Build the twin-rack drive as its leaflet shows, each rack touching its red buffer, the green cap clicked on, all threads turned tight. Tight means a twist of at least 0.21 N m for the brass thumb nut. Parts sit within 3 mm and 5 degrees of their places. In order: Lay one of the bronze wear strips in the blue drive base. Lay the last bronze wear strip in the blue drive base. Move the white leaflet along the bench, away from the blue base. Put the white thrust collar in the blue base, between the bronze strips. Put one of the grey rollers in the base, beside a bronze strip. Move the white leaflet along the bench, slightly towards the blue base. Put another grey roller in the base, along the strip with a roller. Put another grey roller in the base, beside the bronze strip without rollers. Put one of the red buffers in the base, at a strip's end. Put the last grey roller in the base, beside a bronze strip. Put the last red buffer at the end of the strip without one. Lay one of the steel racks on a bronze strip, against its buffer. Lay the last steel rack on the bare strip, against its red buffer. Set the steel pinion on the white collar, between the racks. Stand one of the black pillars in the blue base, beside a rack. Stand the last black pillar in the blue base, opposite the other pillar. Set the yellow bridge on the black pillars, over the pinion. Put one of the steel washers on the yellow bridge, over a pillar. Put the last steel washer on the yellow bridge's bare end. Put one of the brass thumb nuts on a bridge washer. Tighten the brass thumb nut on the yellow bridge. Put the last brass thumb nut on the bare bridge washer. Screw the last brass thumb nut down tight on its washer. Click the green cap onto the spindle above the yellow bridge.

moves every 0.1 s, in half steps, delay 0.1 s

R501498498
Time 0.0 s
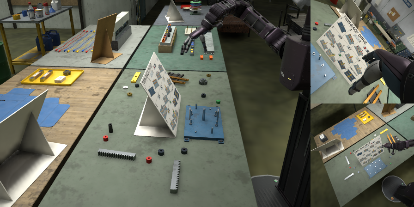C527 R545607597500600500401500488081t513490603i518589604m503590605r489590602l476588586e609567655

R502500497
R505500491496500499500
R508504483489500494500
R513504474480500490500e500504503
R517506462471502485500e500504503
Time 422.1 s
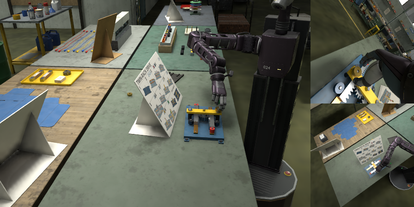C527 R569658549482598496510498401043t512512604i520567605m505567605r492534555l482533550e552604636

R512448501484504559500
R510450500485504557500
R507456501488504551500e510472477
R507464501489504543500
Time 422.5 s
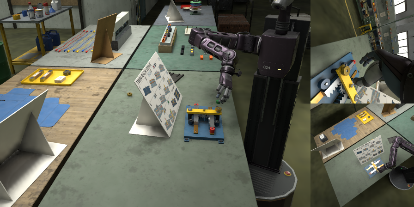C527 R569648549446583487510491401043t513512604i520567605m505567605r492534555l482533550e554599633

R504474501494504531500
R504486501495502519500
R503492500497500510500
hold
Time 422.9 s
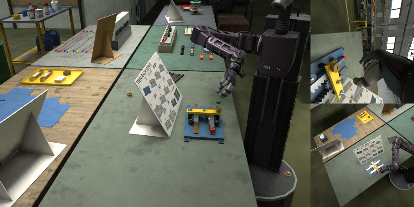C527 R569643549431571484510488401043t513512604i520567605m505567605r492534555l482533550e555597630

hold
hold
B501501495
B506503481
B511506463
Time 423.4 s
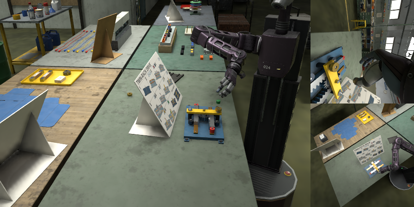C527 R568643550430570485509487401043t513512604i520567605m505567605r492534555l482533550e555597631

B516509449
B517510444
B515509449
B511507461
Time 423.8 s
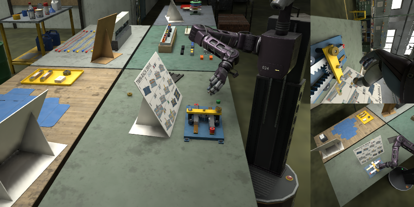C527 R557643557429570494497488401043t513512604i520567605m505567605r492534555l482533550e554597639

B506504480
B504503486
B506505476
B510509458
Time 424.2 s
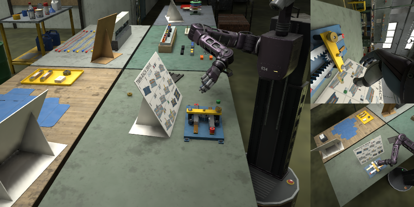C527 R549643564429570500488487402043t513512604i520567605m505567605r492534555l482533550e554597646

B513512446
B514513444
B513511451
B509507467
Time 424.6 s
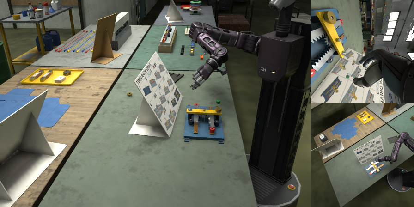C527 R540643574429570510475487404043t513512604i520567605m505567605r492534555l482533550e556597654

B504503485
hold
hold
hold
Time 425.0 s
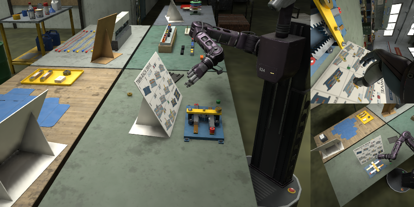C527 R536643579430570514469487406043t513512604i520567605m505567605r492534555l482533550e557597658

hold
hold
hold
hold
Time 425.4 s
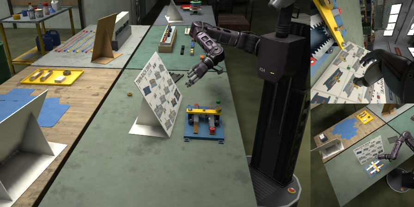C527 R537643579430570514469487406043t513512604i520567605m505567605r492534555l482533550e557597658

R503504500
R503518500e500520500
R503536500e500536500
R501550498e500550500
R501554498e500552500
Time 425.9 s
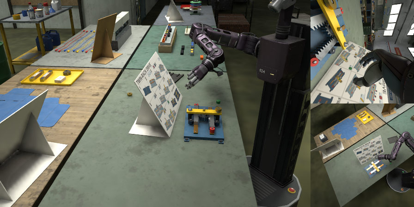C527 R537648579430570514469488406043t513512604i520567605m505567605r492534555l482533550e556603658

R503550500e500550500
R503536500e500542503
R503518500e502526504
hold
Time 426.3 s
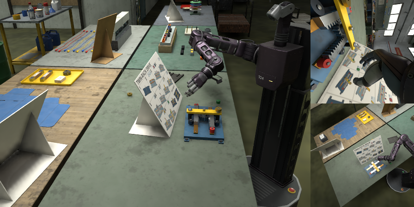C527 R537657579430570514469487406043t513512604i520567605m505567605r492534555l482533550e556611658

hold
hold
hold
hold
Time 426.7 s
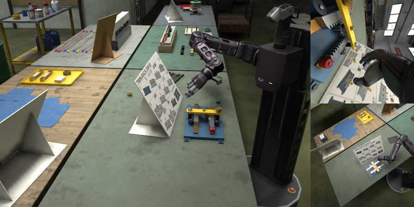C527 R537657579430570514469487406043t513512604i520567605m505567605r492534555l482533550e557611658

R501498511
R501498528
R497498559500498500500
R493498586
R490498612500498500500
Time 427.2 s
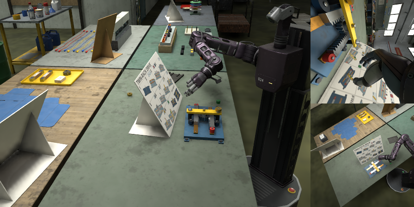C527 R536657584430570513469487406043t513512604i520567605m505567605r492534555l482533550e557612664

R491498625500498500500e555532643
R488498631502496501500
R486498631
R481498630501498498500
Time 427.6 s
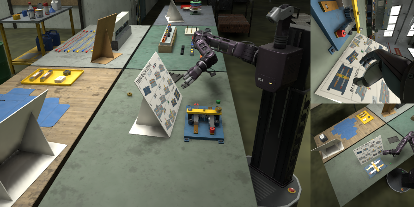C527 R533656611429570511472487405043t513512604i520567605m505567605r492534555l482533550e572622698

R478500631501498498500
R472500629500496500500
R467500629
R458500627502496501500e589554542
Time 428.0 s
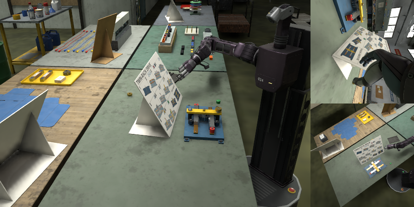C527 R529656634430570510474488404043t513512604i520567605m505567605r492534555l482533550e588634714

R449500620502496501500e566538526
R431500606502494501500e530516511
R415500588503494500500e496496499
R401498554503494500500
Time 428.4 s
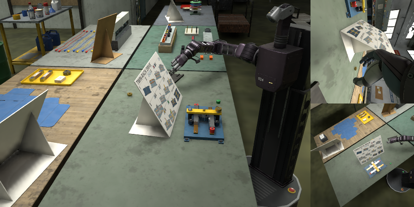C527 R517656660429570507477487403043t513512604i520567605m505567605r492534555l482533550e601642720

R394498515500494500500
R387500475500494500500
R387500446502494501500
R394500421503494502500
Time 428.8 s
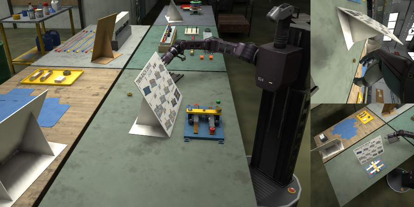C527 R495656663429571504481487403043t513512604i520567605m505567605r492534555l482533550e585631711

R403500406
R411502397502496501500
R417506396
R427522405500496500500
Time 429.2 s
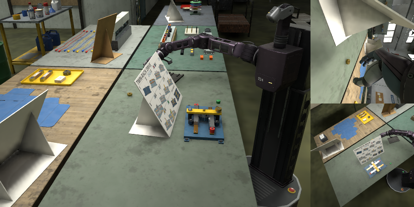C527 R475657646429570502484488402043t513512604i520567605m505567605r492534555l482533550e567623692

R442544419
R463568443
R482580465502498501500e479542453
R495568483
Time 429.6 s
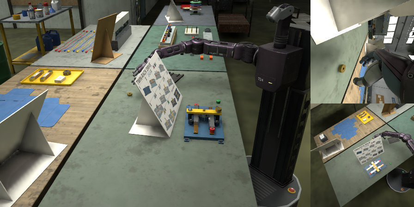C527 R464666632429570502485487402043t513512604i520567605m505567605r492534555l482533550e559630676

R502546491
R505522497
R504508498
R504500498
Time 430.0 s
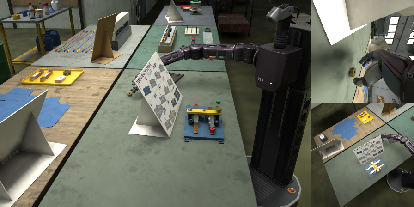C527 R464675631429570501486488402043t513512604i520567605m505567605r492534555l482533550e558633675

hold
hold
hold
R497502500
R492508501
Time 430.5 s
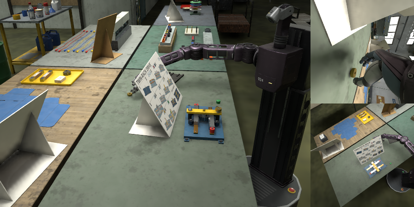C527 R464675631429570501486488402043t513512604i520567605m505567605r492534555l482533550e558633674

R484516498
R481520498t500505500i500495500m500495500
R481520498
R487516500t500505500i500495500m500495500
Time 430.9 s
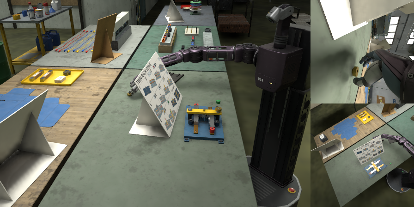C527 R460678631429570501486488402038t513514604i520565605m505564605r492534555l482533550e556638666

R496508499t500504500i500495500m500495500
R500502500500500500500t500503500i500495500m500495500
Rt500503500i500495500m500495500
Rt500503500i500495500m500495500
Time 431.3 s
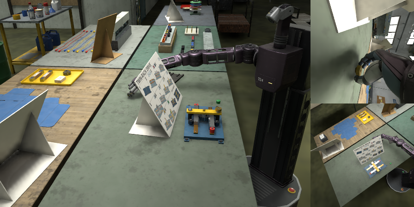C527 R458680631429570501486488402028t513518604i520559605m505559605r492534555l482533550e555640663

Rt500503500i500495500m500495500
Rt500499500i500499500m500499500
Rt501510498i499496499m500496498r500500499l501500499
Rt502520494i498491497m500492496r500500498l501500498
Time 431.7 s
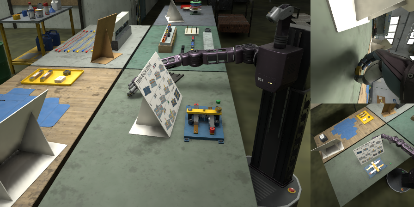C527 R458680631429570501486488402024t513519604i520556606m505555606r492534555l482533550e555640662

Rt503527491i498487496m500489495r500500497
Rt502525491l500500498
R506496499t502525491i498486495m500487494r500500498l500500498
R506488499r500500498l500500498
